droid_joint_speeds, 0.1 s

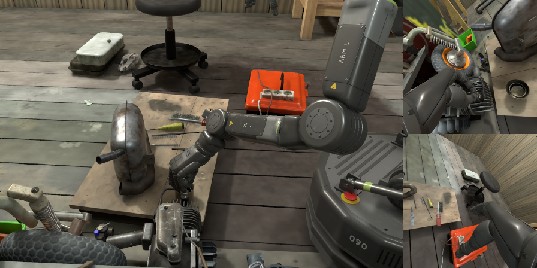R joints 116 19 -94 105 -132 85 -90, 603 5 603, 0 0 -100, 100 0 0, 96, tips 15 -12 123, 21 106 124, 4 106 125, -13 107 122, -28 104 102. L joints 10 32 -1 88 -8 -56 81, 409 496 251, -1 0 -100, -46 -89 0, 2, tips 17 -37 124, 23 -52 125, 6 -54 125, -10 -40 62, -21 -40 56. Torso joints 18. Camera -199 960 965, 62 -53 -58, -65 -76 0

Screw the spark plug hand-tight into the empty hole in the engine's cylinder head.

[0.00, 0.00, 0.00, 0.00, 0.00, 0.00, 0.00, 0.00, 0.000, 0.000, 0.000, 0.000, 0.000, 0.000, 0.000, 0.000, 0.000, 0.000, 0.000, 0.000, 0.000, 0.000, 0.000, -0.22, 1.01, -0.67, -0.24, 0.75, 1.71, -0.97, 1.00, 0.000, 0.000, 0.000, 0.000, 0.000, 0.000, 0.000, 0.000, 0.000, 0.000, 0.000, -0.017, -0.004, 0.002, -0.017, 0.000]
